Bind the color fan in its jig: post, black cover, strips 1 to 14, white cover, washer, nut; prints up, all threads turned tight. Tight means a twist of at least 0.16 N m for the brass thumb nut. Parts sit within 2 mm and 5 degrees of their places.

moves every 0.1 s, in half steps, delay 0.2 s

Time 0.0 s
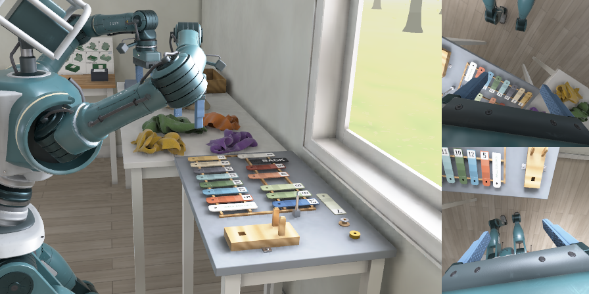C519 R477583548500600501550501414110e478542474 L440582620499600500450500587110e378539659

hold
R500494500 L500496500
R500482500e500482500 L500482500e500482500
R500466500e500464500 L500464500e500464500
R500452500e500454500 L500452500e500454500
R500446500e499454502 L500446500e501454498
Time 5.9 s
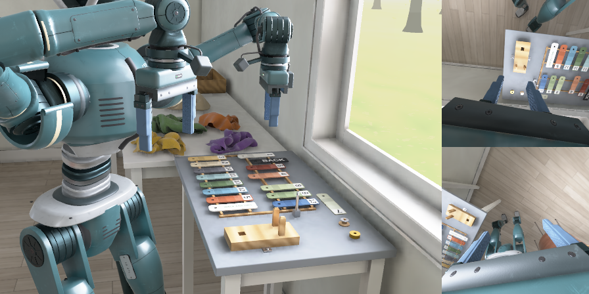C519 R474563451501600501447501415110e409523415 L529580532500600500477499597039e525528607

L519540531500426500500
L521542532500426500500
L521542532500426500500e493516528
L521540532500426500500e491514527
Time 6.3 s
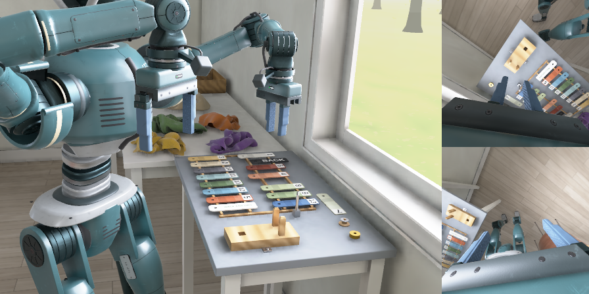C519 R474563451501600501447501415110e409523415 L533589539499600500430499571032e524533614

L521540532498426499500e491516525
L521542532500424500500e492522526
L521540532500424500500e497538526
L521540532500426500500
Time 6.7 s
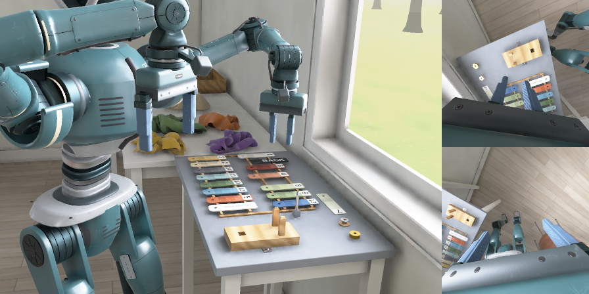C519 R474563451501600501447501415110e409523415 L538598546500600500403500524032e522536620

L521540532500426500500
L519540531500426500500
L519542531500426500500e493534521
L521542532500426500500e492528518
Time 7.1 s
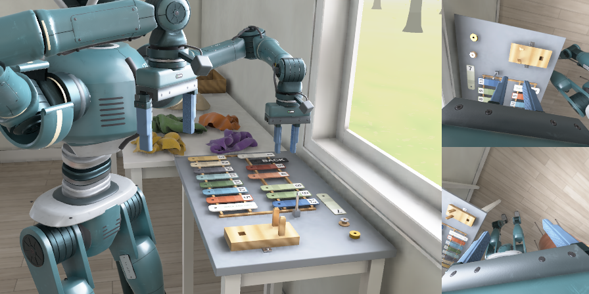C519 R474563451501600501447501415110e409523415 L542606553499600500405499470032e521543625

L523540533500426500500
L522538531501426498500
L519542531500424500500e491528516
L521542532500426500500
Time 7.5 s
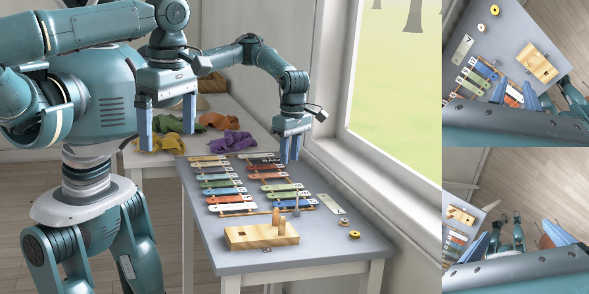C519 R474563451501600501447501415110e409523416 L546615559500600500434500425032e519549629

L520540534500426500500
L521540532500426500500
L523544533500428500500
L526554540500436500500
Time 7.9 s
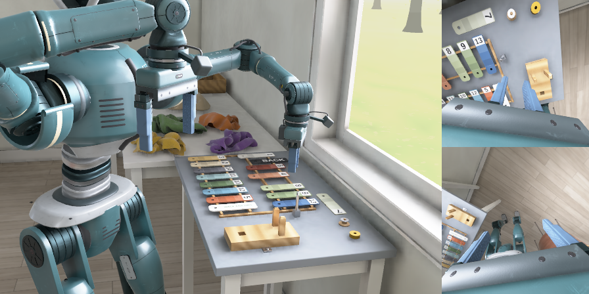C519 R474563451501600501447501415110e409523416 L550624566500600500484500401032e517553632

L527564545500450500500
L522560535501472498500
L512546520
L505526507
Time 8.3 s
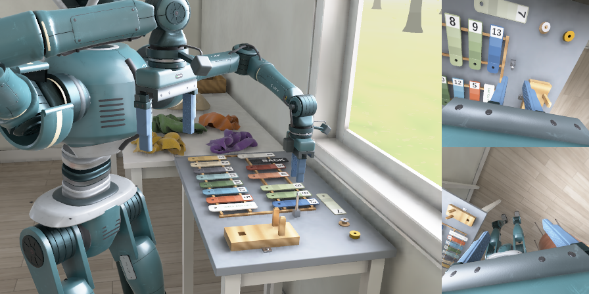C519 R474563451501600501447501415110e409523416 L556636575499600500526500403032e516557633

L502508501500500500500
L500500500
hold
L500504500
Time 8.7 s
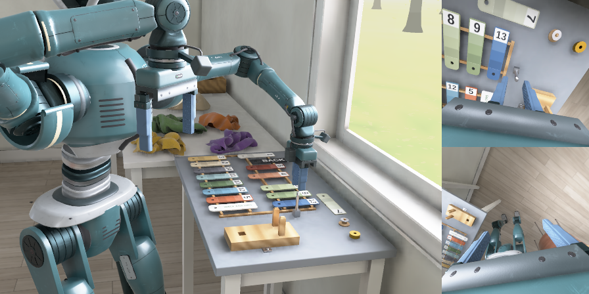C519 R474563451501600501447501415110e409523416 L557641576500600500528500404032e517557633

L502520497500494500500
L503540495500488500500
L502550497
L499548497498496499500
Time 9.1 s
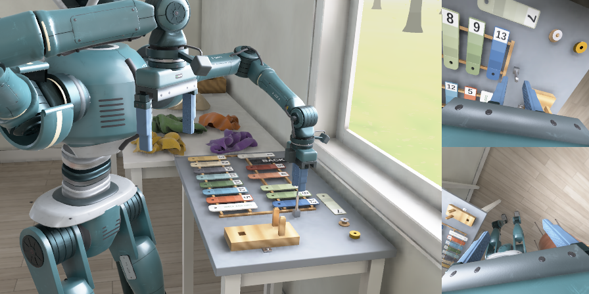C519 R474563451501600501447501415110e409523416 L557643576500600500530500405032e518558631

L500530500
hold
hold
L500498500500500500475
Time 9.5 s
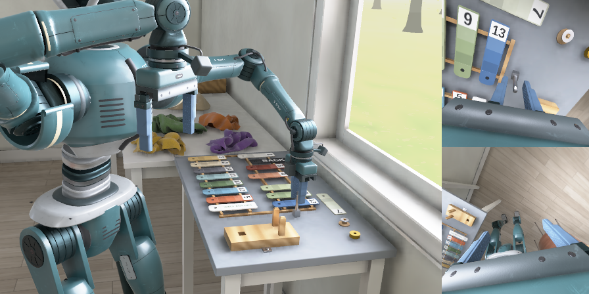C519 R474563451501600501447501415110e409523416 L557652576500600500533500406032e520559629

hold
L500500500
hold
hold
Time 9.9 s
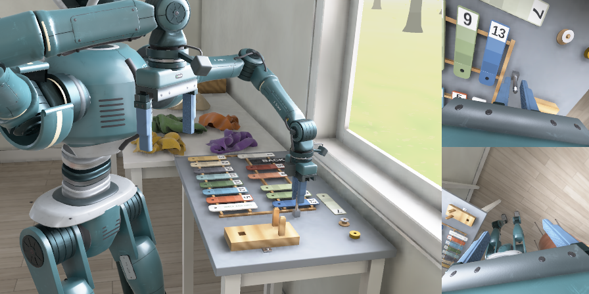C519 R474563451501600501447501415110e409523416 L557651576500600500533500406012e520559629

hold
hold
L500500500500500500497
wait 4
L497482496
L490464490
L471448474500502500500
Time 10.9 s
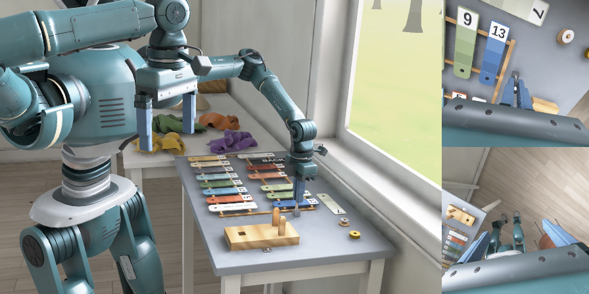C519 R474563451501600501447501415110e409523416 L557651576500600500533500406008e519559630

L453442457
L441440446500502500500
L436444443500504500500
L437446441
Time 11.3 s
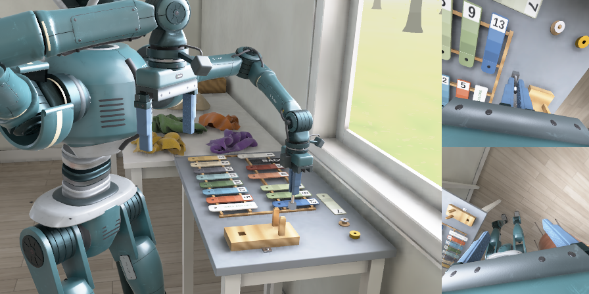C519 R474563451501600501447501415110e409523416 L550640569500600500532500405008e518557631

L435450440499504502500
L433462439499504502500
L431480438501504503500
L433512439502504501500
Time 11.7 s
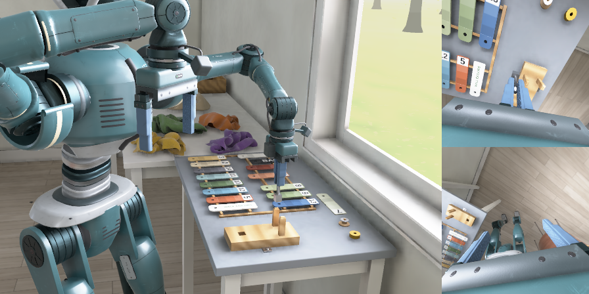C519 R474563451501600501447501415110e409523416 L536629557501600500530499405008e522554627

L435540440500504500500
L436554443499504502500
L442554449499504502500
L457544462
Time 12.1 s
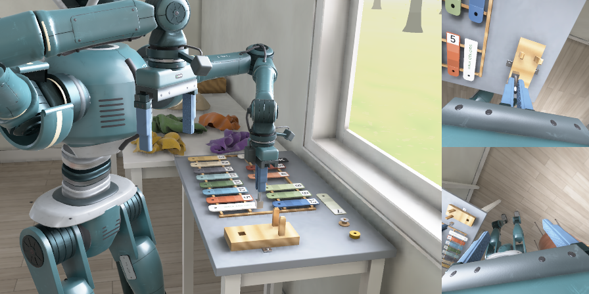C519 R474563451501600501447501415110e409523416 L522633544500600501527500404008e530555612

L474534476e515508458
L488518489e507502479
hold
hold
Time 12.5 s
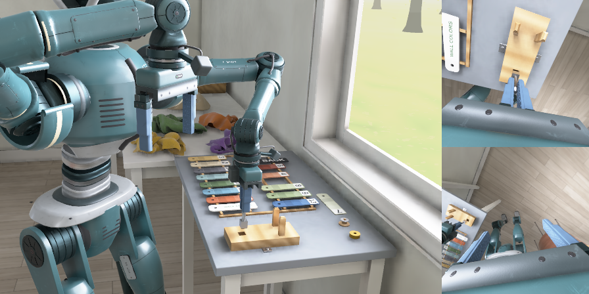C519 R474563451501600501447501415110e409523416 L514642537500600500526500403008e534558602

hold
hold
L501506503
L501514503500498500500
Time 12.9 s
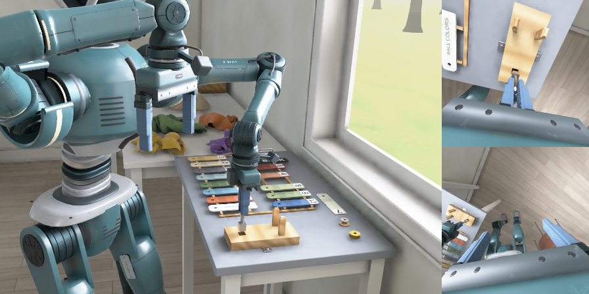C519 R474563451501600501447501415110e409523415 L514642536500600500526500403008e534558603

L501518503
L500518500
L500520500
L500522500
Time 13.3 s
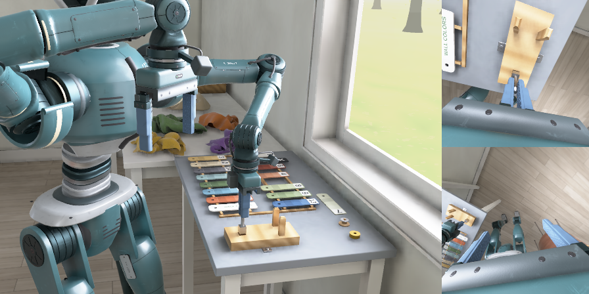C519 R474563451501600501447501415110e409522415 L514645537500600500527500404008e534560602

L500522500
L500520500
hold
hold
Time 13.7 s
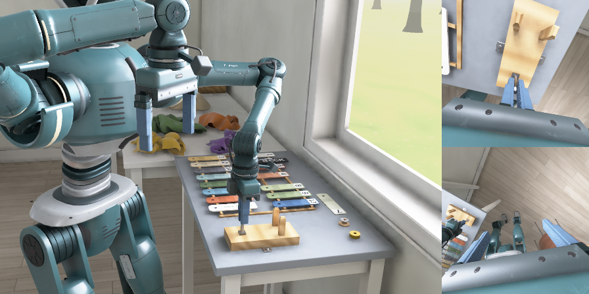C519 R474563451501600501447501415110e409522415 L514650537500600500527500404008e534562601

hold
L500502500500500500524
hold
hold
hold
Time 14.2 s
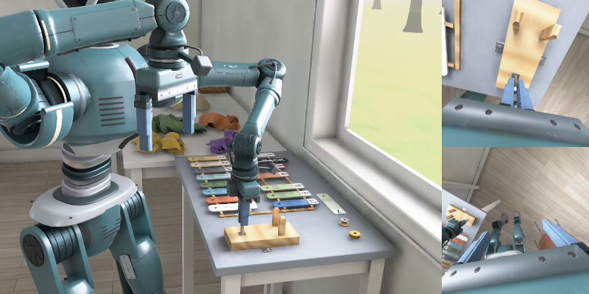C519 R474563451501600501447501415110e409522415 L514650537500600500527500404014e534562601

hold
hold
L499488502500500500520
L499466502
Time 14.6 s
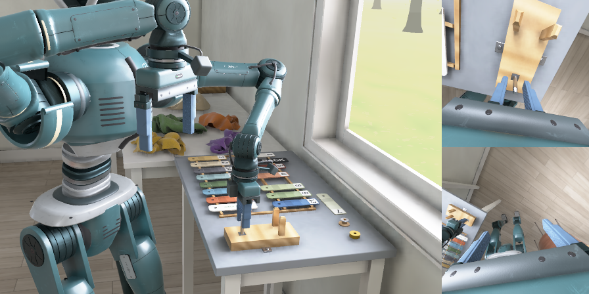C519 R474563451501600501447501415110e409522415 L514651537500600500527500404032e534562601

L505450519
L513446551
L517458581e456478602
L520480599500502500500e441488613
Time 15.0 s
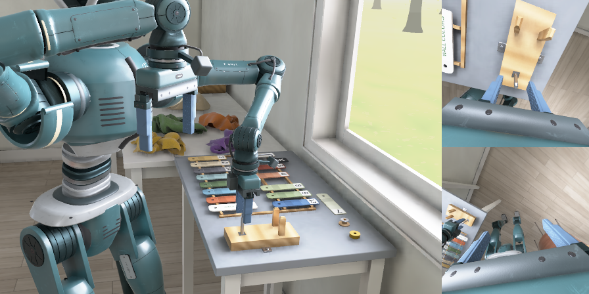C519 R474563451501600501447501415110e409523415 L515643540500600500527500404052e531558610

L522498607
L522508607
L521512609
L522514611503502499500
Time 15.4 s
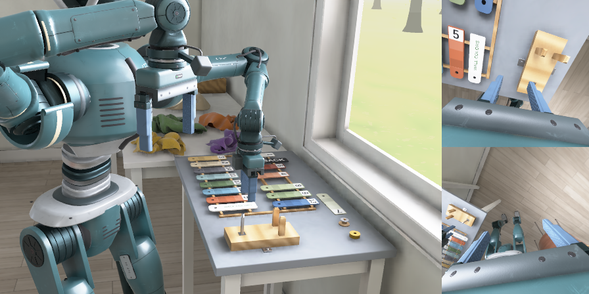C519 R474563451501600501447501415110e409523416 L519639560500600499526499403052e516559634

L522514611
L524512608
L523512610500502500500
L521512609
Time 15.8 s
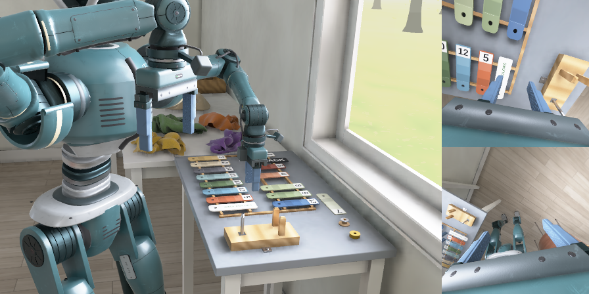C519 R474563451501600501447501415110e409523416 L523642583500600500525500403052e493563650

L521514609
L522514607503502499500
L522512607
L522512607e456500509
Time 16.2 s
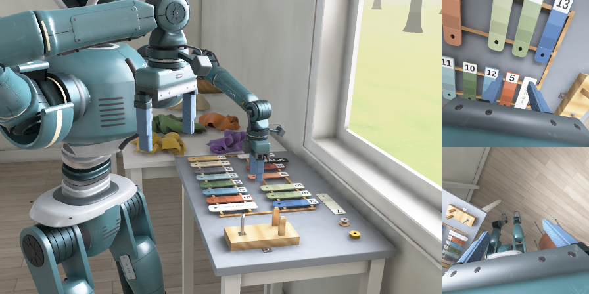C519 R474563451501600501447501415110e409523416 L528645607500600499524499403052e476563656

L522512607500502500500e465506505
L522512607e477504503
L522512607501502498500e487498502
L521512609e493506501
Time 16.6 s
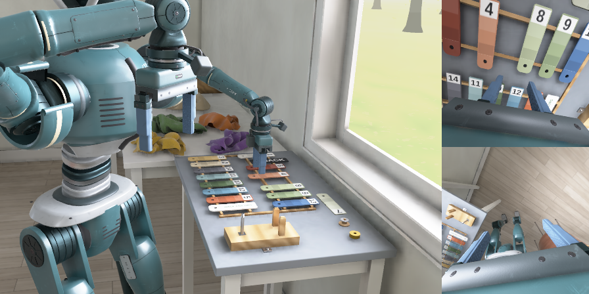C519 R474563451501600501447501415110e409523415 L532647629499600499523499403052e469563657

L521512609e503508499
L522512607500502500500e515508497
L523512605e525508496
L522512607503502499500e531510494
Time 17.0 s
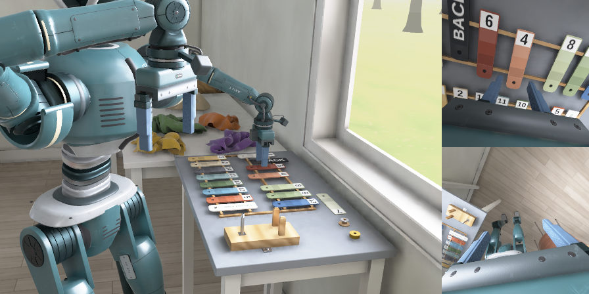C519 R474563451501600501447501415110e409523416 L537650652500600499522499403052e469565657

L522514607503502499500e537514491
L521516606e551516487
L517520588
L512526557
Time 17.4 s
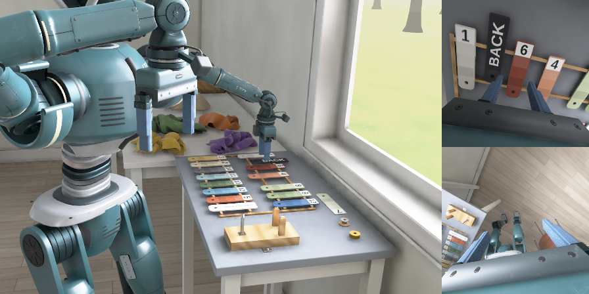C519 R474563451501600501447501415110e409523416 L542653675500600499521499402052e478567655

L507522529
L503510511
hold
hold
